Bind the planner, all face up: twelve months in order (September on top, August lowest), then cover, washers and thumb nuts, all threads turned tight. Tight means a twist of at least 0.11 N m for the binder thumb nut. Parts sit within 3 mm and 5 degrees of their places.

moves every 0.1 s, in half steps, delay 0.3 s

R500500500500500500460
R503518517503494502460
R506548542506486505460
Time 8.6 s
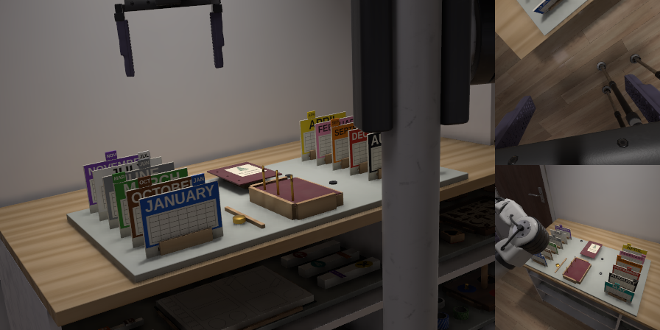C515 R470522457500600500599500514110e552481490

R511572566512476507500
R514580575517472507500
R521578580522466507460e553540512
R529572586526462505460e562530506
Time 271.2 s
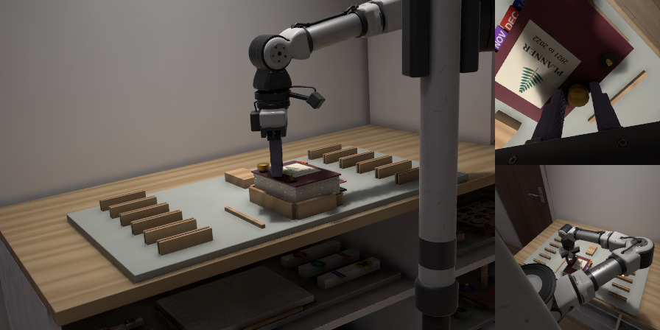C515 R505584537498600500491500400031e589510567

hold
hold
hold
hold
hold
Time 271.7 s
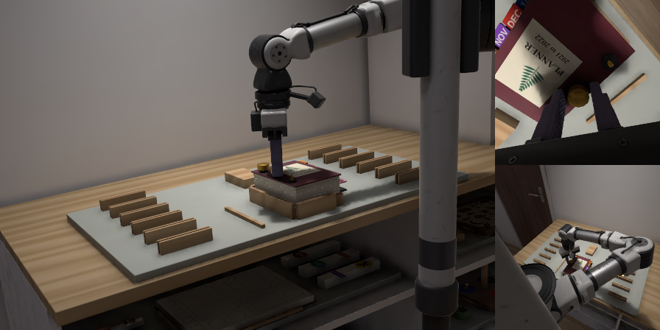C515 R505584537498600501493500400026e589510567

hold
R499500502500548500500
R499500502499594502500e500506500
R499500502499618502500
R500500500499618502500e503508500
R500500500497620500500
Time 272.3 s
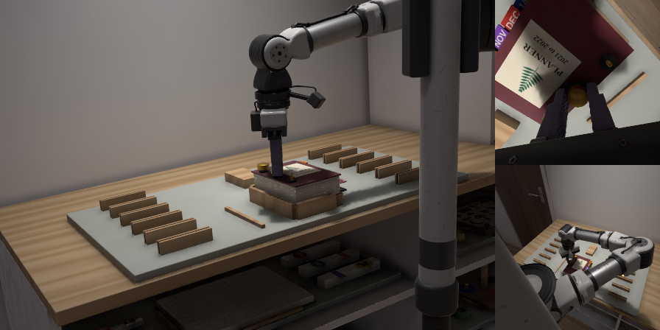C515 R505584537498600500483500401024e589511567

R502500501497620500500e504506501
R500500503497620500500
R500500503499620502500e503506500
R502500501499620502500
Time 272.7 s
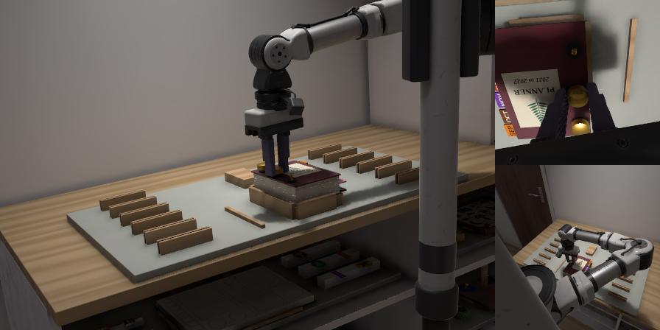C515 R505584536498600501416499445024e589513567

R502500501499620502500e502504501
R502500501497620500500
R503500502498620499500
R503500502498620499500e503512500
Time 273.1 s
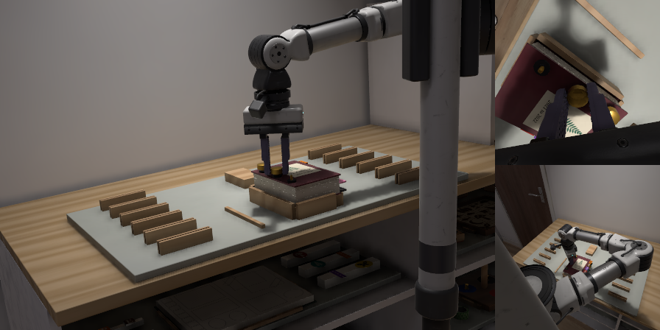C515 R505584536498600501403498525024e590514567

R503500502497620500500
R503500500497620500500e503506500
R503500500498620499500
R503500500498620499500
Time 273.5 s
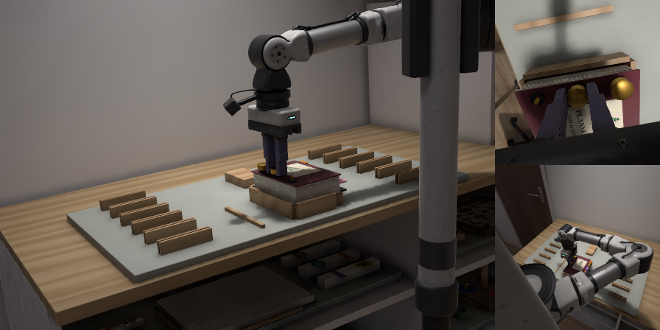C515 R505584537498600501454499589024e590516567

R503500500497620500500e504514498
R503500500497618500500
R504500498497618500500e504512498
R502500497497620500500
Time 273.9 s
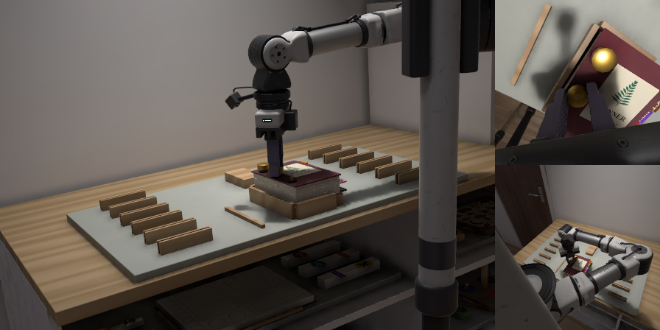C515 R505584537498600501535500594024e590519567

R502500497496620502500e504516498
R501498498496620502500
R501498498496616502500e504514498
R500498497499598502500
